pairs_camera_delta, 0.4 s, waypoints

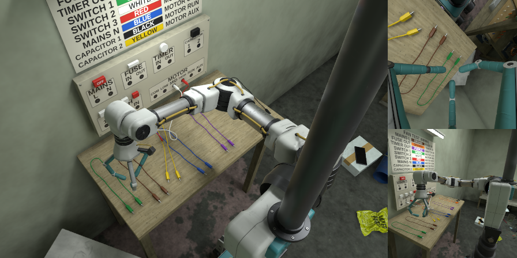R -218 193 1012, -3 79 62, -62 47 -63, 33, tips 0 -23 168, 20 12 168, -20 11 168. Base. Camera 1036, 1 -60 -80

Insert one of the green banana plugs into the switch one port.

position x=-3 y=+38 z=+1 rotation rx=-0.8 ry=+46.4 rz=+14.4 thumb thumb_x=+0 thumb_y=-1 thumb_z=+0 index index_x=+0 index_y=+0 index_z=+0 middle middle_x=+0 middle_y=+1 middle_z=+0 | base forward=+0 left=+0 turn_left=+0.0
